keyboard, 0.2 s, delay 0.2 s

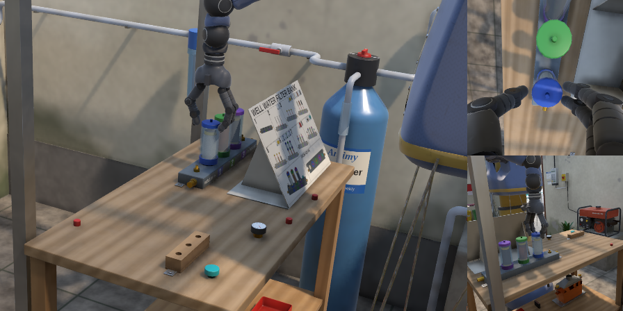R -20 627 1963, 1 100 0, 93 0 -36, 64, tips 0 -44 177, 15 42 178, -15 43 178. Base. Camera 798, 3 35 94, 100 -8 0

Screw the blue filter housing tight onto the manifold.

> s1 q22
